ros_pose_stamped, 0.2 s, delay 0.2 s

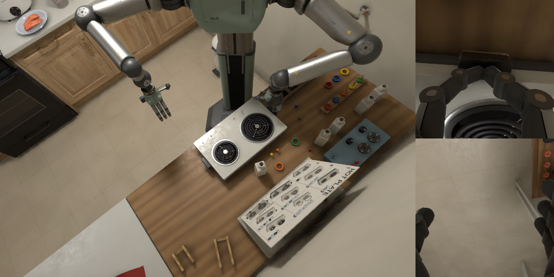R 387 -343 183, 0 0 -100, 78 62 0, 115, tips 0 -67 145, 23 66 147, 0 66 147, -23 66 147. L 304 224 78, 1 0 -100, 70 72 0, 0, tips 0 7 143, 23 -103 128, 0 -7 145, -23 -103 128. Base. Camera 964 121 1204, -38 -17 -91, -13 98 -13
right_pose: {position: {x: 0.3873, y: -0.3426, z: 0.1833}, orientation: {x: 0.434, y: 0.901, z: 0.001, w: 0.001}}
right_gripper: {position: 0.1147}
right_thumb: {thumb_x: 0.0000, thumb_y: -0.0667, thumb_z: 0.1448}
right_index: {index_x: 0.0230, index_y: 0.0655, index_z: 0.1467}
right_middle: {middle_x: 0.0000, middle_y: 0.0657, middle_z: 0.1467}
right_ring: {ring_x: -0.0230, ring_y: 0.0655, ring_z: 0.1469}
left_pose: {position: {x: 0.3039, y: 0.2235, z: 0.0779}, orientation: {x: 0.376, y: 0.927, z: 0.001, w: 0.003}}
left_gripper: {position: 0.0000}
left_thumb: {thumb_x: 0.0000, thumb_y: 0.0073, thumb_z: 0.1434}
left_index: {index_x: 0.0230, index_y: -0.1033, index_z: 0.1284}
left_middle: {middle_x: 0.0000, middle_y: -0.0074, middle_z: 0.1451}
left_ring: {ring_x: -0.0230, ring_y: -0.1033, ring_z: 0.1284}
base: {forward: 0.0000, left: 0.0000, turn_left: 0.000}

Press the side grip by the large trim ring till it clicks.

right_pose: {position: {x: 0.3874, y: -0.3430, z: 0.1830}, orientation: {x: 0.434, y: 0.901, z: 0.001, w: 0.000}}
right_gripper: {position: 0.1149}
right_thumb: {thumb_x: 0.0000, thumb_y: -0.0668, thumb_z: 0.1447}
right_index: {index_x: 0.0230, index_y: 0.0649, index_z: 0.1466}
right_middle: {middle_x: 0.0000, middle_y: 0.0663, middle_z: 0.1469}
right_ring: {ring_x: -0.0230, ring_y: 0.0646, ring_z: 0.1468}
left_pose: {position: {x: 0.3031, y: 0.2227, z: 0.0592}, orientation: {x: 0.375, y: 0.927, z: -0.001, w: 0.001}}
left_thumb: {thumb_x: 0.0000, thumb_y: 0.0032, thumb_z: 0.1431}
left_index: {index_x: 0.0230, index_y: -0.1028, index_z: 0.1283}
left_middle: {middle_x: 0.0000, middle_y: 0.0047, middle_z: 0.1415}
left_ring: {ring_x: -0.0230, ring_y: -0.1028, ring_z: 0.1283}
base: {forward: 0.0000, left: -0.0001, turn_left: 0.000}
